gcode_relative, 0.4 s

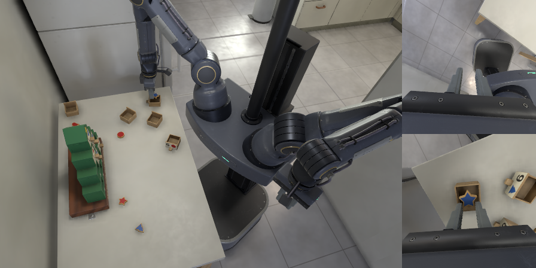R 149 -455 62, 0 0 -100, 64 77 0, 25. L 235 322 295, 0 0 -100, 0 -100 0, 25. Base. Camera 661 361 1012, -45 -41 -80, -73 67 7

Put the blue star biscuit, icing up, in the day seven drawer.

T1 G91 G1 X0.0 Y1.1 Z-1.6 A0.0 B0.0 C-0.3 S22.8
